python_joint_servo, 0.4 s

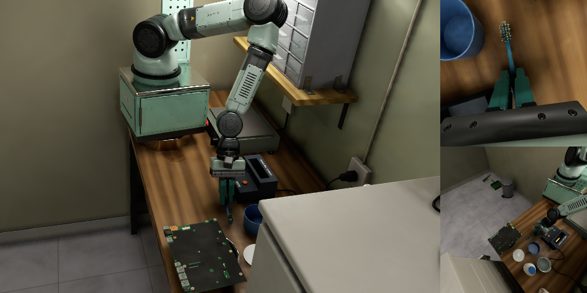R joints -44 62 -32 125 145 21 83, 426 41 811, 35 -11 -93, -29 -96 0, 12. Camera 1233 -464 1591, -73 42 -53, 44 89 10
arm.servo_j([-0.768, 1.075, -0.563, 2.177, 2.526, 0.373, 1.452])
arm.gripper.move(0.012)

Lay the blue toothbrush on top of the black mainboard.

arm.servo_j([-0.638, 0.896, -0.516, 2.172, 2.356, 0.244, 1.448])
arm.gripper.move(0.007)
